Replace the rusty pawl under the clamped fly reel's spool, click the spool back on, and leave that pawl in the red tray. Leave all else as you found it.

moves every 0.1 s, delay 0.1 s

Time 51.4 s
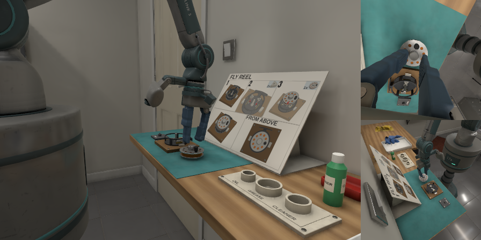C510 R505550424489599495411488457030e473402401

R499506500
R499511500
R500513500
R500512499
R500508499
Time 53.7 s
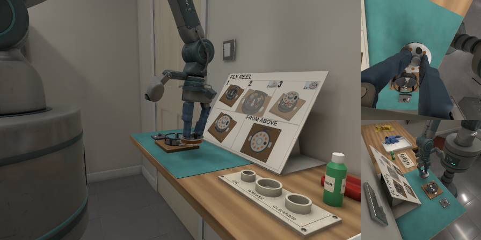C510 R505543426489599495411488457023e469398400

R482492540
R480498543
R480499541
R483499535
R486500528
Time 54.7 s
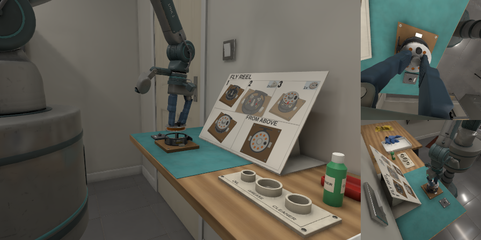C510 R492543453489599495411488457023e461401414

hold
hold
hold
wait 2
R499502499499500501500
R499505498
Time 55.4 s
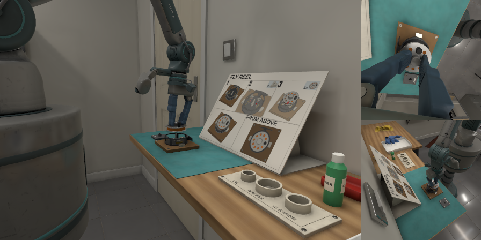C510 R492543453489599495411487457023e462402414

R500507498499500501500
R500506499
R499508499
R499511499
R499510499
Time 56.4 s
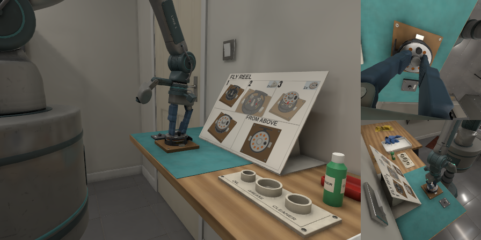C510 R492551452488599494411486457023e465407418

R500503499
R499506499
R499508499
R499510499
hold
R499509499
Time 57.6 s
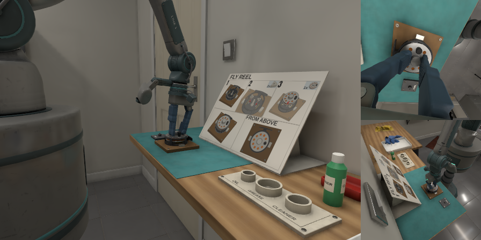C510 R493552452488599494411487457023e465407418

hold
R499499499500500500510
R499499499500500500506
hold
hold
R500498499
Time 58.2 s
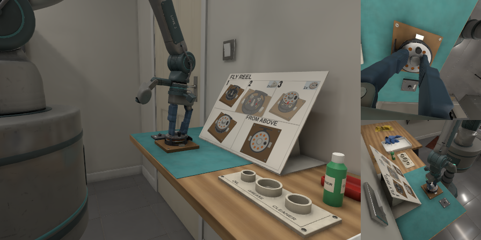C510 R492551452488599494411487457029e465407418

R500489499
R499478499
R497468497
R494462493501500499540
R489458487502500497540
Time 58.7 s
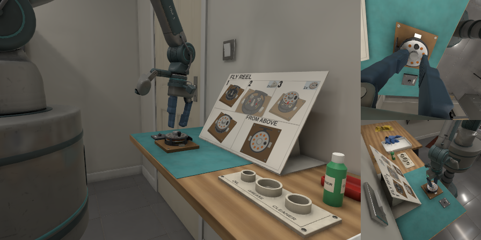C510 R492542452488599494411487457029e462402415

R484455481502500495540
R481456480502500494535
R482459481502500495500
R486467484502500496500
R489474487501500497500
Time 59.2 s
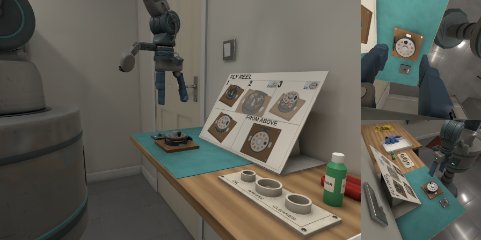C510 R483519442498600499410498457070e443382396

R493483491500500498500
R495489494500500499500
R497494497
hold
hold
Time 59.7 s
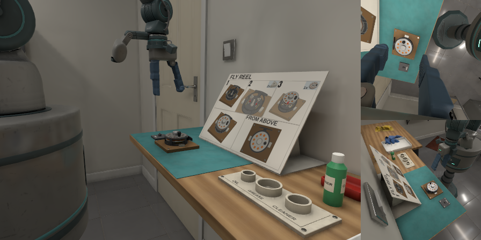C510 R481514440500600500410500457070e439379391

hold
hold
hold
hold
hold
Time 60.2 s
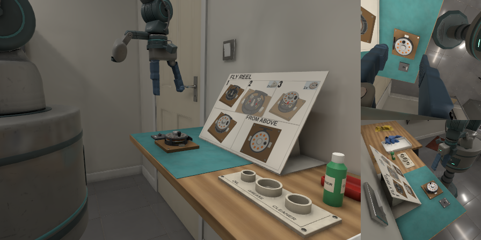C510 R481514440500600500410500457070e439379391

hold
hold
hold
hold
hold
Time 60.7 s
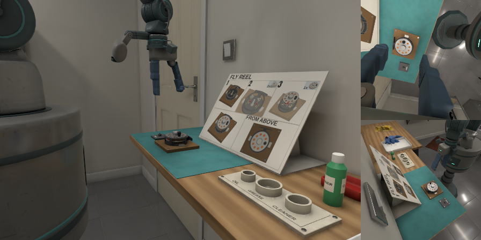C510 R481514440500600500410500457070e439379391

done
